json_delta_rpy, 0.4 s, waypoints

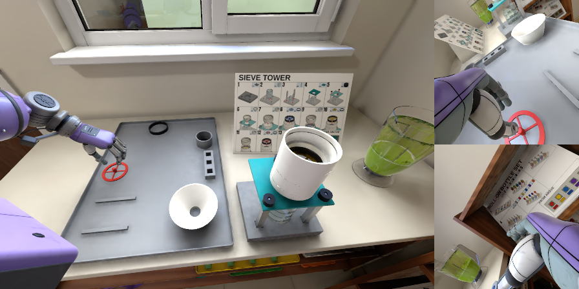R 264 -315 94, 98 21 0, 21 -98 0, 96, tips 15 -12 123, 21 106 124, 4 106 125, -13 107 122. L 373 507 70, 0 0 -100, -50 87 -1, 30, tips 15 -24 125, 21 -69 126, 4 -69 125, -13 -70 122. Base. Head 24 43. Camera 173 34 500, 66 30 -69, 41 -91 0

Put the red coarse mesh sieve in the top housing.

{"right": {"position": {"x": 0.9, "y": 0.5, "z": -0.4}, "rotation": {"roll": -0.5, "pitch": 0.1, "yaw": 0.4}, "thumb": {"thumb_x": 0.0, "thumb_y": 0.1, "thumb_z": 0.0}, "index": {"index_x": 0.0, "index_y": -0.1, "index_z": 0.0}, "middle": {"middle_x": 0.0, "middle_y": -0.1, "middle_z": 0.0}, "ring": {"ring_x": 0.0, "ring_y": -0.1, "ring_z": 0.0}}, "left": {"position": {"x": -1.0, "y": 17.1, "z": -18.0}, "rotation": {"roll": 0.4, "pitch": 0.1, "yaw": 0.0}, "thumb": {"thumb_x": -0.4, "thumb_y": -0.3, "thumb_z": 0.4}, "index": {"index_x": 0.0, "index_y": -0.5, "index_z": 0.0}, "middle": {"middle_x": 0.0, "middle_y": 0.5, "middle_z": 0.2}}, "base": {"forward": -0.1, "left": 0.3, "turn_left": 0.0}, "head": {"pan": 0.5, "tilt": 0.1}}
